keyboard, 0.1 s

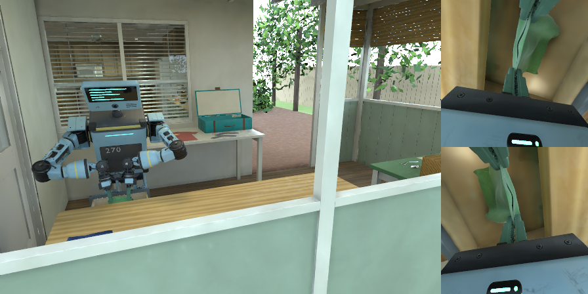R -674 753 1600, 19 97 -15, 32 -21 -93, 4. L -577 755 1633, -5 97 -25, -31 22 92, 3. Base. Camera 1547, 0 26 96, 100 2 0

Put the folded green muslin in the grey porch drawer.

R> f4 s2 k1 l1 z2 L> d2 f4 s3 k1 x3
